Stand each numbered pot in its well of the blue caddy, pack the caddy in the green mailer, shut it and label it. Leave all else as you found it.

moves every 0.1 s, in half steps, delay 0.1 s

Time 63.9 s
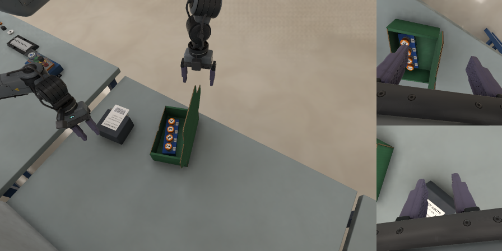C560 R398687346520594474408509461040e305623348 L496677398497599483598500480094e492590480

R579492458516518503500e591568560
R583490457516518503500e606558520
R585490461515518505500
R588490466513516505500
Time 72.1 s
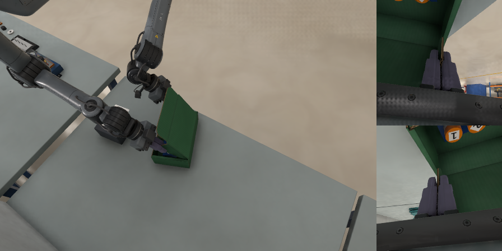C560 R463700337561578485527498596006e353643389 L474699387562578487517502598007e470620466

R485528505492500464500 L483532505492500466500e493488448
R487528504492500466500 L487534506492502466500e480496443
R489524504491498470500 L489530504491502470500
R492514500495500481500 L493518503495500483500
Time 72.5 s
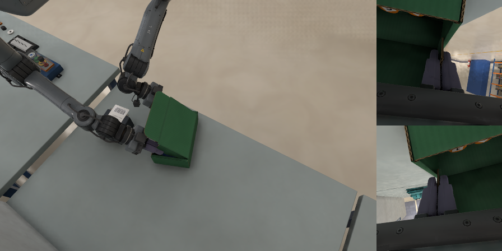C560 R459706338580557481526497597006e344641391 L471706388580557483518504598007e468617455

R498504500
hold
hold
hold
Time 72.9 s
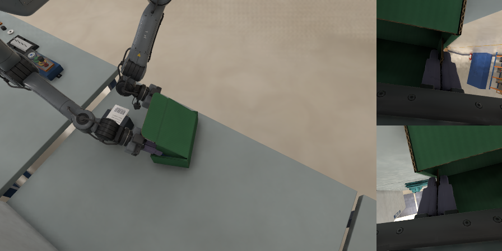C560 R459707338583553480526496597006e343641390 L470707388583553482518504598007e465618451

R500500502500500500538
hold
hold
hold
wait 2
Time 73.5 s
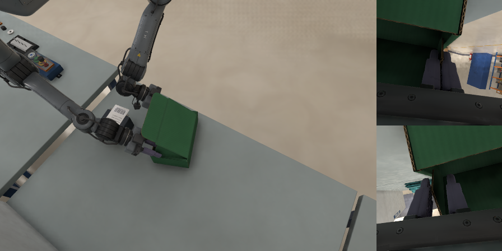C560 R459707338583553480526496597033e343641390 L470707388583553482518504598007e465618451

hold
R479484502500496500500
R450460507498492500500
R426458504492482499500
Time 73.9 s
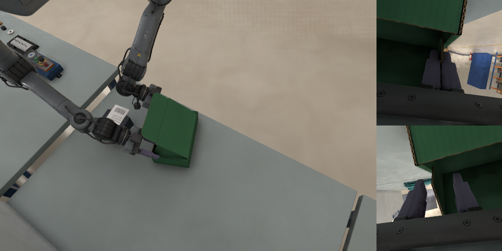C560 R456704339583552482524496597044e341641391 L470707388583553482518504598007e465618451

R418468503483468495500
R414476500475458493500
R414480500473452491500
R418482501473450491500
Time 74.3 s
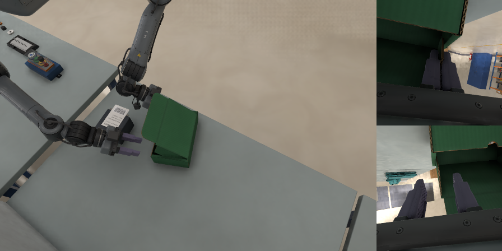C560 R438697339588548496498511599044e322636384 L470707388583553483518504598007e465618451

R424482502471452491500
R440480507472452489500
R461476515471450491500e471474427
R486472522471450491500 L500502500
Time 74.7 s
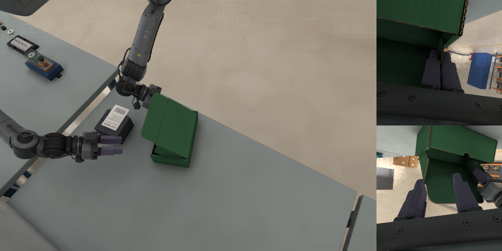C560 R422693341588543520464533587044e307628366 L470707388583553482518504598007e465618451

R511470530471452491500
R534466537471452491500
R555462541473452491500
R569458543473452491500
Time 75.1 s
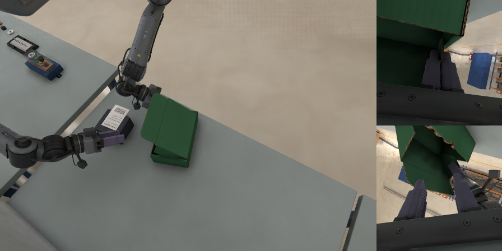C560 R426686348579544542439553559044e308626351 L470707388583553482518504598007e465618451

R575458547471452491500
R571464546473456493500
R567472543477462494500
R557490541485474495500
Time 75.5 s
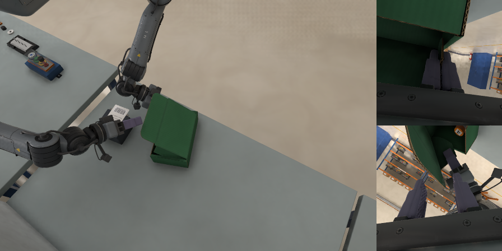C560 R442677358565550558429566523044e324629335 L470707388583553482518504598007e465618451

R544514537494488499500
R532528535e536522523
R532528535
R525520527
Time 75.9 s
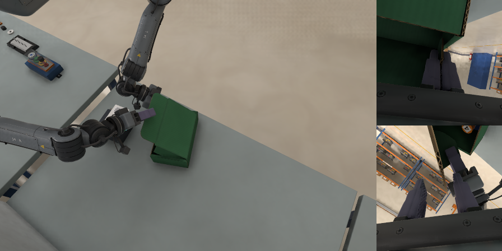C560 R452680366560552561428568513044e337633334 L470707388583553482518504598007e465618451

R510510510
hold
hold
R500498500500500500462 L500502500500500500540
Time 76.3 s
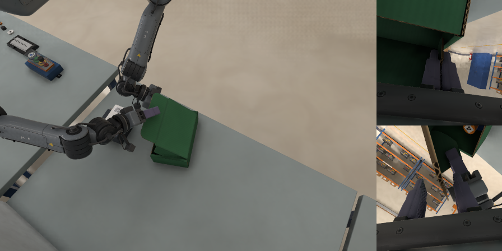C560 R454682368560552561428568513044e340634336 L470707388583553483518504598007e465618451

L500502500500500500540
R500500500 L500500500498500502540
L500500500498500502540
L500500500500500500531
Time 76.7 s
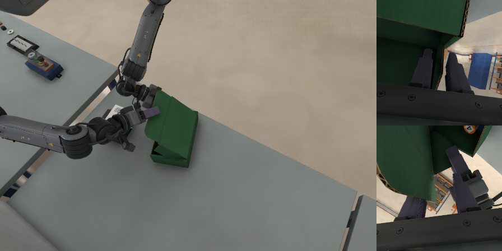C560 R454682368560552561428568513036e340634336 L470707388583553482518504598032e465618451

hold
hold
hold
R498502500500500500500
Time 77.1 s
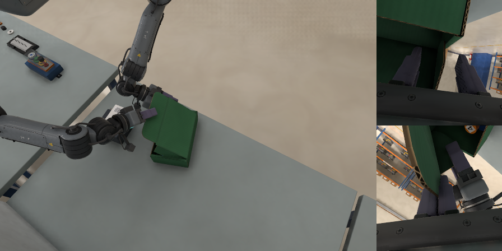C560 R454682368560551561428568513007e340634336 L470707388583553482518504598056e465618451

R496504501498500491497 L477486504
R491508504495502481500 L443464510500496500500
R489510504495502483500 L434456526508500500500
R493506505498500491500 L452462550518508499500
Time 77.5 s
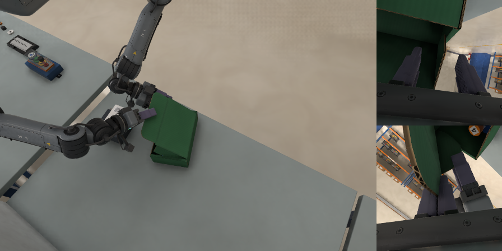C560 R453683369566547559435575513006e337634338 L462702390583553484517503598056e465619452

L482472572531518498500
L503480592543526498500
L512484600549532499500
L517486593549532501500
